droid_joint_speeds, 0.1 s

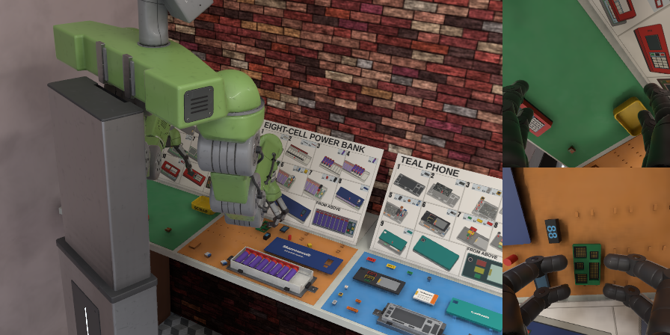R joints -40 28 9 65 132 129 66, 482 123 21, 1 -4 -100, -28 96 -4, 36, tips 18 -26 131, 18 26 131, -18 26 131, -18 -26 131. L joints 45 -30 81 62 120 147 -128, 338 456 111, 0 0 -100, 92 -39 0, 126, tips 18 74 147, 18 -74 147, -18 -74 147, -18 74 147. Torso joints 721. Base. Camera -628 -1095 1029, 58 68 -45, 77 -64 4

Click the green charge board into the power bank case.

[0.03, 0.12, -0.16, -0.16, 0.24, -0.25, 0.22, 0.72, 0.000, 0.000, 0.000, 0.000, 0.000, 0.000, 0.000, 0.000, 0.000, 0.000, 0.000, 0.000, 0.00, 0.00, 0.00, 0.00, 0.00, 0.00, 0.00, 0.00, 0.000, 0.000, 0.000, 0.000, 0.000, 0.000, 0.000, 0.000, 0.000, 0.000, 0.000, 0.000, 0.000, 0.000, 0.000, 0.00]
